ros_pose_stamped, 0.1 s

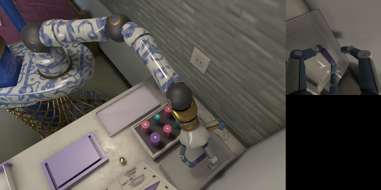R 610 -510 108, 31 -58 -75, -59 -74 33, 59, tips 0 -41 147, 27 15 145, -35 21 147. Base. Camera 397 -617 749, 6 52 -85, 99 -13 0
pose: {position: {x: 0.6103, y: -0.5095, z: 0.1080}, orientation: {x: 0.898, y: -0.261, z: 0.246, w: 0.253}}
gripper: {position: 0.0587}
thumb: {thumb_x: 0.0000, thumb_y: -0.0409, thumb_z: 0.1467}
index: {index_x: 0.0265, index_y: 0.0151, index_z: 0.1448}
middle: {middle_x: -0.0347, middle_y: 0.0211, middle_z: 0.1467}
base: {forward: 0.0000, left: 0.0000, turn_left: 0.000}

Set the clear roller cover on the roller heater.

pose: {position: {x: 0.6105, y: -0.5096, z: 0.1395}, orientation: {x: 0.898, y: -0.261, z: 0.247, w: 0.253}}
gripper: {position: 0.0386}
thumb: {thumb_x: 0.0000, thumb_y: -0.0283, thumb_z: 0.1438}
index: {index_x: 0.0200, index_y: 0.0110, index_z: 0.1425}
middle: {middle_x: -0.0199, middle_y: 0.0083, middle_z: 0.1418}
base: {forward: 0.0000, left: -0.0001, turn_left: 0.000}
